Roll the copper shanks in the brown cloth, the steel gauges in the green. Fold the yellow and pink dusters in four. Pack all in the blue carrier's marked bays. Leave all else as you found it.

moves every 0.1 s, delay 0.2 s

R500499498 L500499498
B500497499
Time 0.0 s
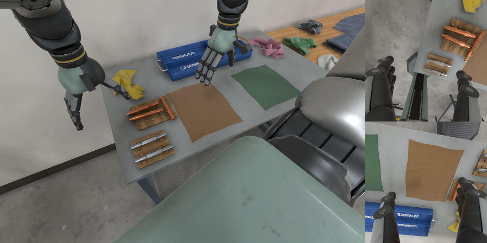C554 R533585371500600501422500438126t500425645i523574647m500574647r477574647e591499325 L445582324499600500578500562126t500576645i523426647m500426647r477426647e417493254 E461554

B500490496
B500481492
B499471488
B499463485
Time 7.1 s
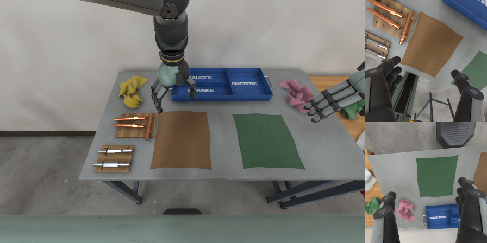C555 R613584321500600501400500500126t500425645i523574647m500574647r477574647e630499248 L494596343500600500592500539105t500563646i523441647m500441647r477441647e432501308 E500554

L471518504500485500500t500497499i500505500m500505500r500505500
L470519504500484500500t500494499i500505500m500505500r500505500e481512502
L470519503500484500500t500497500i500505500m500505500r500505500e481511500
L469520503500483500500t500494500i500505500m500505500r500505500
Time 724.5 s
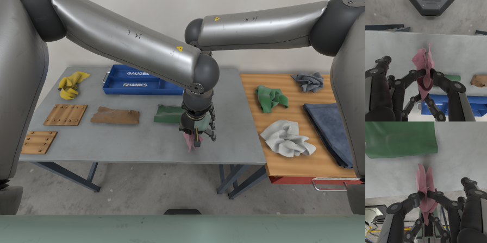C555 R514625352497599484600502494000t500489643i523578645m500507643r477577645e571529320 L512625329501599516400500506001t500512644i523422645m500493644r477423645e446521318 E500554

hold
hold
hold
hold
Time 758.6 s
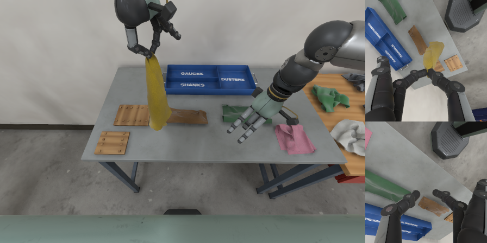C555 R564616332483599501424487436025t500478645i523601631m500521646r477603629e630531285 L481555348508598517437518424000t500510644i523416643m500496643r477411640e417483286 E500554

hold
hold
hold
hold
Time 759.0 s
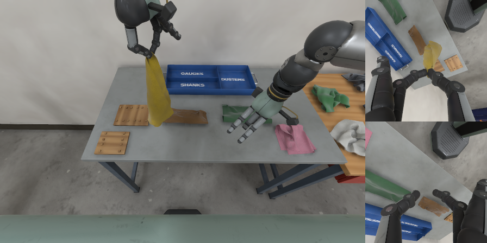C555 R564616332483599501424487436025t500478645i523601631m500521646r477603629e630531285 L481555348508598517437518424000t500510644i523416643m500496643r477411640e417483286 E500554

hold
hold
hold
hold
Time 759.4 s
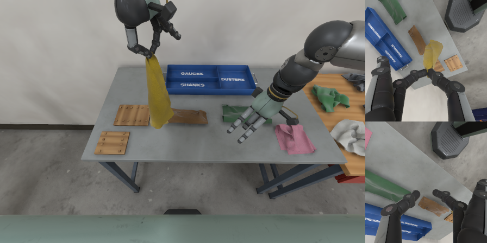C555 R564616332483599501424487436025t500478645i523601631m500521646r477603629e630531285 L481555348508598517437518424000t500510644i523416643m500496643r477411640e417483286 E500554

hold
hold
hold
hold
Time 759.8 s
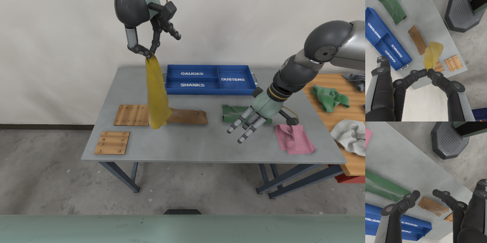C555 R564616332483599501424487436025t500478645i523601631m500521646r477603629e630531285 L481555348508598517437518424000t500510644i523416643m500496643r477411640e417483286 E500554

hold
hold
hold
hold
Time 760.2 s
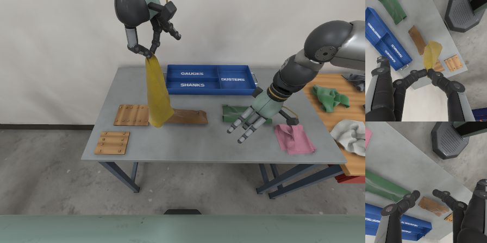C555 R564616332483599501424487436025t500478645i523601631m500521646r477603629e630531285 L481555348508598517437518424000t500510644i523416643m500496643r477411640e417483286 E500554

hold
hold
hold
hold
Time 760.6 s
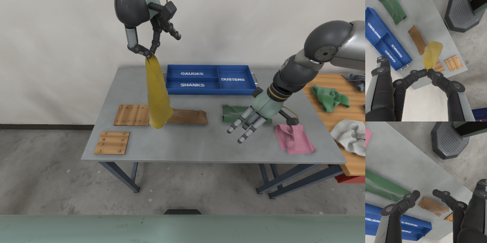C555 R564616332483599501424487436025t500478645i523601631m500521646r477603629e630531285 L481555348508598517437518424000t500510644i523416643m500496643r477411640e417483286 E500554

hold
hold
hold
hold
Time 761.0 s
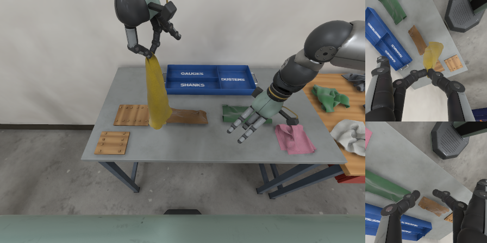C555 R564616332483599501424487436025t500478645i523601631m500521646r477603629e630531285 L481555348508598517437518424000t500510644i523416643m500496643r477411640e417483286 E500554

hold
hold
hold
hold
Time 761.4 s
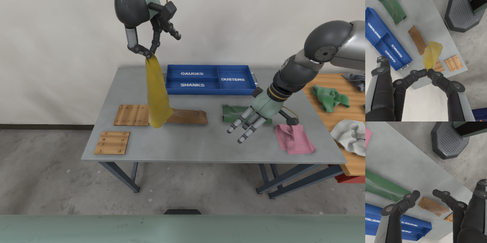C555 R564616332483599501424487436025t500478645i523601631m500521646r477603629e630531285 L481555348508598517437518424000t500510644i523416643m500496643r477411640e417483286 E500554

hold
hold
hold
hold
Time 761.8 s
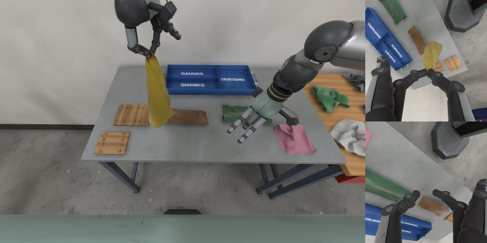C555 R564616332483599501424487436025t500478645i523601631m500521646r477603629e630531285 L481555348508598517437518424000t500510644i523416643m500496643r477411640e417483286 E500554

hold
hold
hold
hold
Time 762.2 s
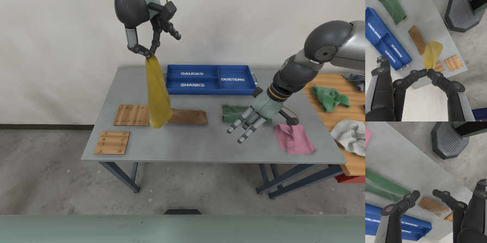C555 R564616332483599501424487436025t500478645i523601631m500521646r477603629e630531285 L481555348508598517437518424000t500510644i523416643m500496643r477411640e417483286 E500554

hold
hold
hold
hold
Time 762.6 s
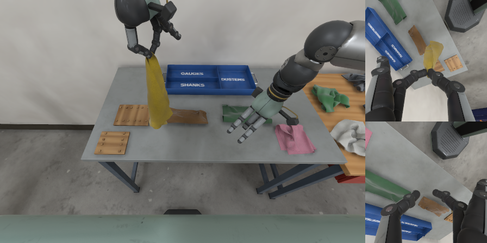C555 R564616332483599501424487436025t500478645i523601631m500521646r477603629e630531285 L481555348508598517437518424000t500510644i523416643m500496643r477411640e417483286 E500554

hold
hold
hold
hold
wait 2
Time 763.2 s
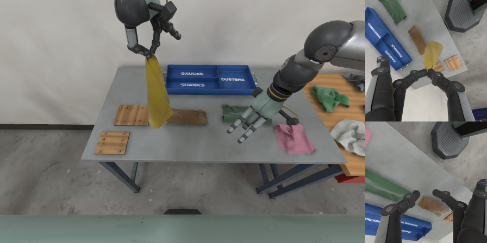C555 R564616332483599501424487436025t500478645i523601631m500521646r477603629e630531285 L481555348508598517437518424000t500510644i523416643m500496643r477411640e417483286 E500554

hold
hold
hold
hold
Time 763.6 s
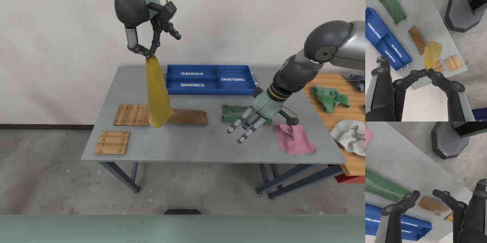C555 R564616332483599501424487436025t500478645i523601631m500521646r477603629e630531285 L481555348508598517437518424000t500510644i523415643m500496643r477411640e417483286 E500554

R498499499500501500500
R498499499499502501500
R497498500498504502500
R496497501498506502500
R496497501498508503500t500502499i500501499m500496499r500499501
R495498501497509503500t500499500m500500501r500500501
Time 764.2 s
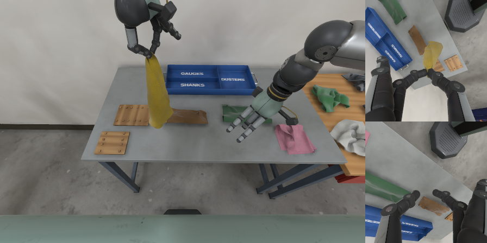C555 R563616333481598500422485439025t500478645i523601631m500521646r477603629e630531285 L481555348508598517437518424000t500510644i523415643m500496643r477411640e417483286 E500554

R494498501496511504500t500502500m500497500r500499501
R493497502495512505500t500499501i500503498m500501501r500500499
R492496503495513505500
R492497503495513505500i500502498r500503497
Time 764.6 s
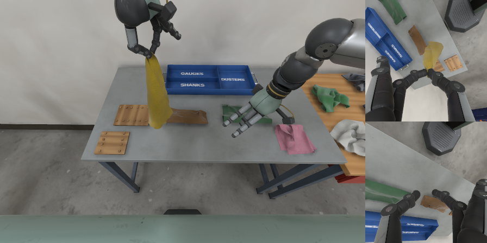C555 R561615334476597498416478451024t500479644i523600631m500520646r477603629e630532285 L481555348508598517437518424000t500510644i523415643m500496643r477411640e417483286 E500554

R492497502494514506500i500501499m500501500r500502498
R491497503494515506500
R490497503494516506500
R491497502494516506500
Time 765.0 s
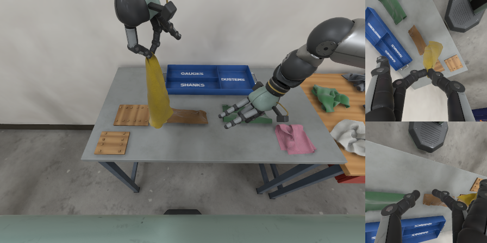C555 R558614335468595495410468471025t500478645i523603629m500520647r477599632e631534285 L481555348508598517437518424000t500510644i523415643m500496643r477411640e417483286 E500554

R490497503495515507500r500502498
R490498503495516507500e503504496
R490498503494516506500
R490498502494515506500r500506495
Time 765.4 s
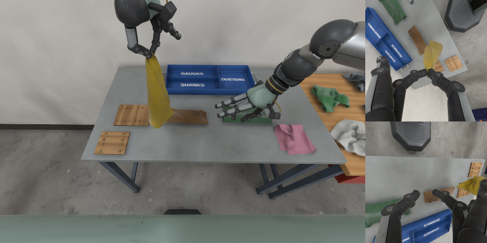C555 R554613337458590496410457496025t500478645i523603629m500521647r477598633e632537284 L481555348508598517437518424000t500510644i523415643m500496643r477411640e417483286 E500554

R490498502495513506500r500506495
R490499502495512505500t500501500m500499500r500506494
R490499503493511505500r500502498
R489500503491509505500r500502498
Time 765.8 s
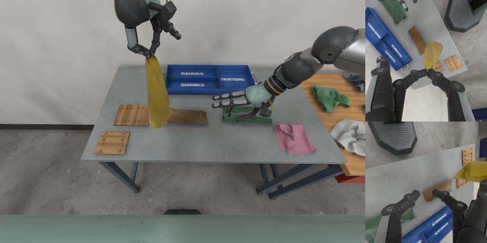C555 R550612339449586498416450520025t500478645i523603629m500521647r477600631e634539282 L481555348508598517437518424000t500510644i523415643m500496643r477411640e417483286 E500554

R489500503490508505500
R489499504490508505500
R489499504490508506500
R489500503490508506500
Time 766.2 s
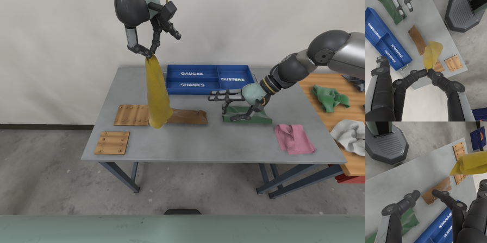C555 R545613340442581496424448539023t500479645i523603629m500520647r477601631e633542284 L481555348508598517437518424000t500510644i523415643m500496643r477411640e417483286 E500554

R488500503490509505500
R487499503489509505500
R486499503489508506500
R486500504490508506500
